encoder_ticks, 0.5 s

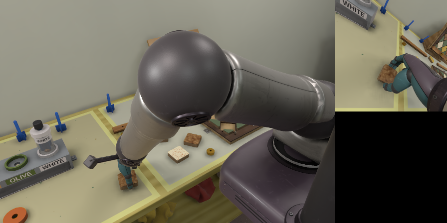R joints -89 63 -45 112 25 7 58, 409 282 24, 0 0 -100, 97 -25 0, 51, tips 15 13 125, 23 79 125, 6 79 125, -10 40 60, -21 39 54. Torso joints 724. Base. Camera -134 464 610, 72 -45 -53, -55 -83 -4
1034,2770,1534,3326,2327,2128,2706,51,15,13,125,23,79,125,6,79,125,-10,40,60,-21,39,54,724,0,0,2048

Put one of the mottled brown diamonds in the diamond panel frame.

1128,2661,1507,3429,2291,2092,2646,36,15,26,123,23,72,125,6,73,124,-11,42,57,-21,41,52,724,0,0,2048
